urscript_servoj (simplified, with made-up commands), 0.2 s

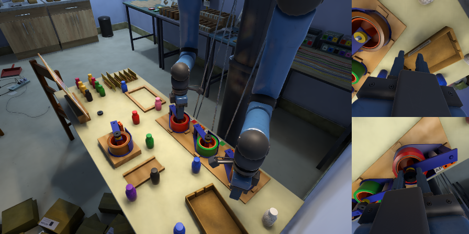R joints -42 -23 129 0 -106 69, 236 -76 82, 0 0 -100, -46 -89 0, 28. L joints 26 -8 119 0 -110 94, 346 345 91, 0 0 -100, 87 50 0, 29. Torso joints 748. Base. Camera 701 482 694, -47 -59 -66, -78 62 0
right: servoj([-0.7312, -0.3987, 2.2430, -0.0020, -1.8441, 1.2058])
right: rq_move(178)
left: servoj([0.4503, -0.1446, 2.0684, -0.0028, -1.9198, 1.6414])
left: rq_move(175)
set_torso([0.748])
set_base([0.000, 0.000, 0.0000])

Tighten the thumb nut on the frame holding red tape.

right: servoj([-0.7309, -0.3975, 2.2447, -0.0016, -1.8481, 1.6503])
right: rq_move(255)
